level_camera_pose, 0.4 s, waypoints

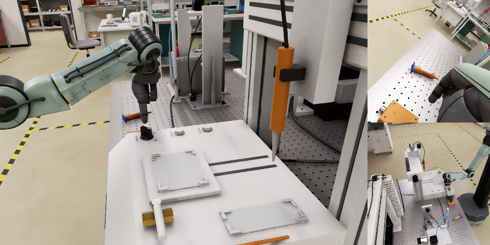R -139 362 855, 0 100 0, -17 0 98, 46, tips 20 11 149, 19 101 150, 8 53 90, -13 48 80. Camera 472, -1 43 90, 100 3 0
R465590464500600500483500598046t500500500i500500500m500500500r500500500

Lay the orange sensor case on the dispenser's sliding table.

R459604465500600500484500599045t499502500i500498500
